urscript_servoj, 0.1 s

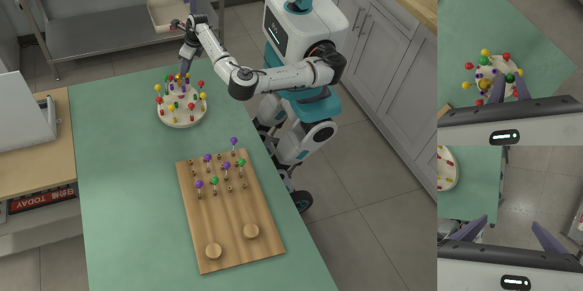R joints 112 79 -87 107 -78 112 -150, 370 -420 232, 0 0 -100, 0 -100 0, 128. L joints 94 6 -82 87 83 -84 43, 476 -92 166, 20 -21 -96, -62 -78 4, 26. Torso joints 321. Base. Camera 676 1048 1148, -18 -59 -79, -96 29 0
servoj([1.9560, 1.3861, -1.5270, 1.8707, -1.3677, 1.9507, -2.6158]) # right
rq_move(0) # right
servoj([1.6351, 0.1019, -1.4338, 1.5141, 1.4563, -1.4744, 0.7523]) # left
rq_move(202) # left
set_torso([0.321])
set_base([0.000, 0.000, 0.0000])

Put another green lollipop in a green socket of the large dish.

rq_move(166) # left
